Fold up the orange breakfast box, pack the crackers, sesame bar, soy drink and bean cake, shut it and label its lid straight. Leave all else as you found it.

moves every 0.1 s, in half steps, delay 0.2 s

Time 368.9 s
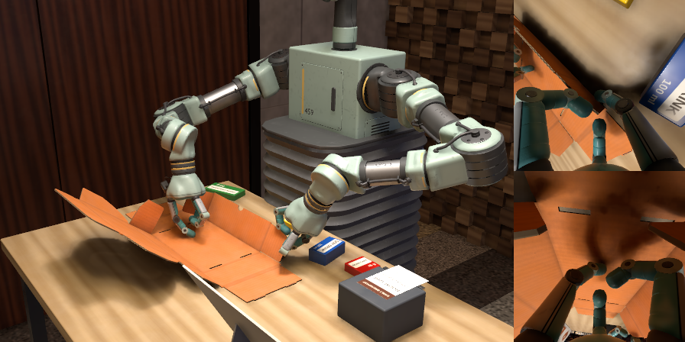C520 R459657584509597476598496522012t500504643i517509608m484510609e441606668 L515652557460583538591535520010t500500647i516491608m483490609e604585516

Rt500493505 L437474483513548518500
Rt500493505 L430476495512548517500
Rt500492506 L427478508512550514500t500498498
Rt500491506 L429486522510550513500
Rt500490506 L430492534510548510500e380520509
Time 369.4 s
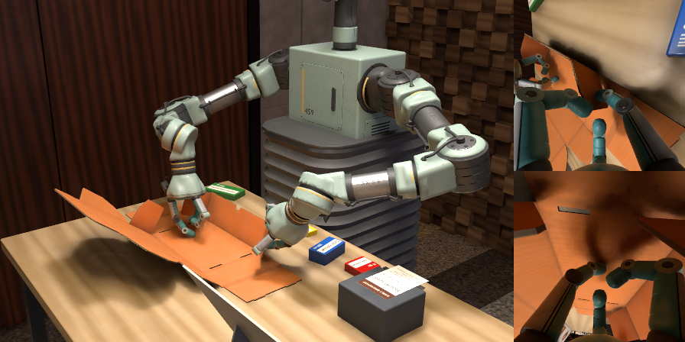C520 R459657584509597476598496522012t500504644i517509608m484510609e441606668 L505648552464573558588547497011t500501648i516491608m483490609e595588515

Rt500489506 L437498547508546509500t500498499e384520515
Rt500489507 L445504556505544507500t500498499e390520520
Rt500488507 L459512564502540507500t500498499e407520520
L471518569501532506500
Rt500487507 L485524567502524504500
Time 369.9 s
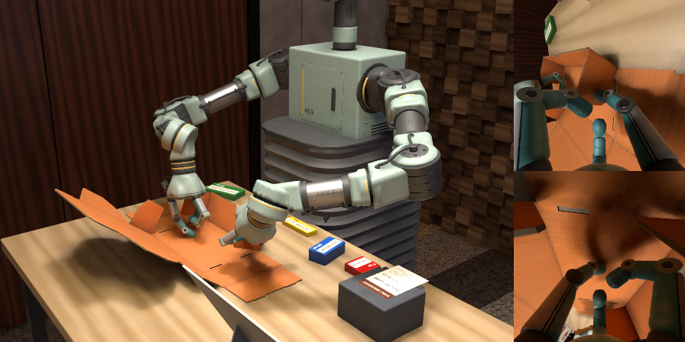C520 R459656585509597476598496522011t500503644i517509608m484510609e441606668 L492646559480566572580554473010t500500646i516491608m483490609e573593517

Rt500486508 L495524560
L506524551502508501500t500500501
Rt500485508 L512520543
Rt500484508 L512516533t500501501
R505520504 L510512526
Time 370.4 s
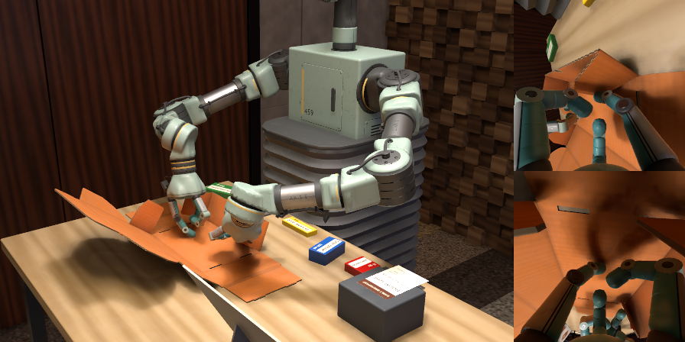C520 R459656585510596476597496522011t500503645i517509608m484510609e441606668 L489651571490565575573556461011t500498645i516491608m483490609e564597520

Rt500483508 Lt500502501
hold
Rt500482508 L497494495
L492486481t500503501
L487476459500498500500t500503501
